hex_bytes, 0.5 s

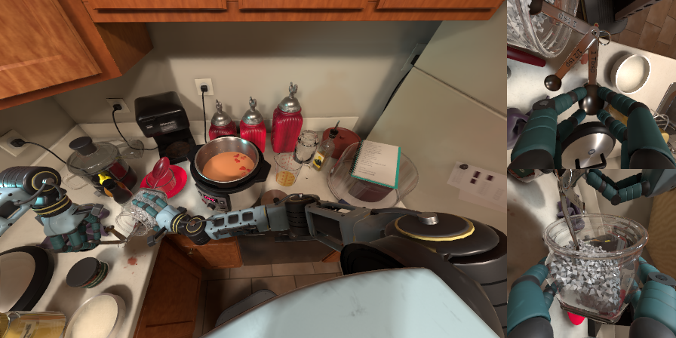R -357 541 268, -90 21 37, -11 -95 29, 104, tips 18 -59 132, 19 61 131, -19 58 132, -19 -57 131. L -484 514 159, 2 96 -29, 23 -28 -93, 13, tips 19 15 131, 19 -14 131, -19 -16 131, -19 15 131. Base. Head -25 49. Camera 678, 0 76 65, 100 0 0

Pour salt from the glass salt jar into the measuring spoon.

80B7C780A85581E8EE33580080080080080080080080080080080080082984C6717C17FA7FAFFF8008408268007AD83A8007AD83A800853839800800800800800
